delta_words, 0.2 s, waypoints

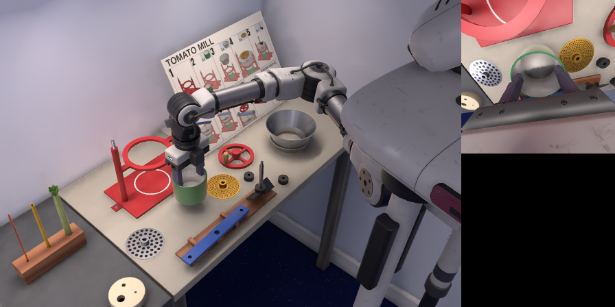R -109 883 909, 0 100 0, 67 0 74, 65. Base. Camera 1802, 0 66 75, 100 0 0

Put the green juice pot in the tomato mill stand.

R left 21 up 90 away 9 open 2 B500500500
